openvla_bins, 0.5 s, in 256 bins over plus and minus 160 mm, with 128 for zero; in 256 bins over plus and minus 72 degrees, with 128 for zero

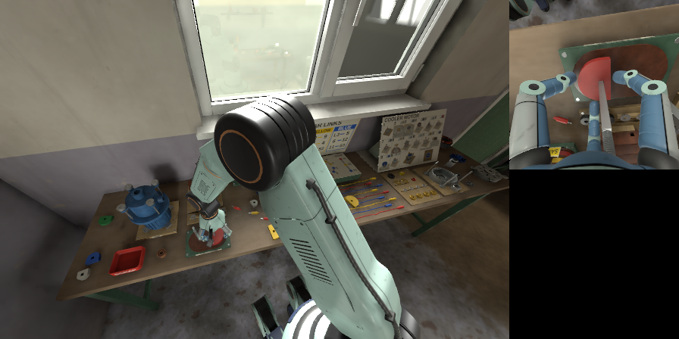R -153 251 687, 0 70 72, -92 -28 28, 61, tips 0 -39 147, 35 20 146, -32 19 147. Base. Head -26 46. Camera 1427, 0 -70 -72

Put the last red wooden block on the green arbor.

128 121 121 128 128 128 117 128 128 128 126 128 128 129 128 128 128 128 128 128 128
